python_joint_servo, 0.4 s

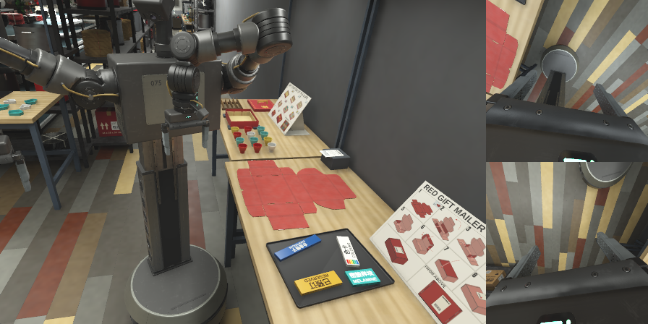R joints -9 124 7 122 -67 26 133, 362 -502 386, 0 0 -100, 0 100 0, 110. L joints 122 -5 -89 121 -71 26 -139, 317 -35 386, 0 0 -100, 0 -100 0, 110. Torso joints 836. Base. Camera 1091 -317 787, -74 47 -48, 51 86 6
right.servo_j([-0.151, 2.171, 0.117, 2.137, -1.175, 0.458, 2.314])
right.gripper.move(0.110)
left.servo_j([2.126, -0.094, -1.547, 2.109, -1.239, 0.451, -2.426])
left.gripper.move(0.110)
torso.move(0.836)
base.move(0.000, 0.000, 0.000)

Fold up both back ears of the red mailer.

right.servo_j([-0.160, 2.175, 0.123, 2.136, -1.172, 0.458, 2.319])
left.servo_j([2.125, -0.090, -1.547, 2.111, -1.239, 0.452, -2.427])
base.move(0.009, 0.001, 0.180)
